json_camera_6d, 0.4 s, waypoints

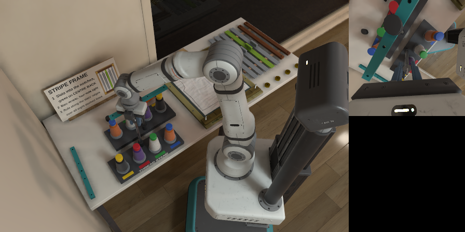R -159 24 1193, 4 57 82, 97 18 -17, 22. Base. Camera 1998, -4 -57 -82
{"arm": {"position": [-0.159, 0.024, 1.193], "rotation": [0.245, -0.800, 0.547, 0.969, 0.179, -0.172], "gripper": 0.022}, "base": [0.000, 0.000, 0.000]}

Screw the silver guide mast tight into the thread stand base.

{"arm": {"position": [-0.159, 0.025, 1.191], "rotation": [0.911, -0.358, 0.206, 0.411, 0.736, -0.538], "gripper": 0.017}, "base": [0.001, 0.000, 0.000]}
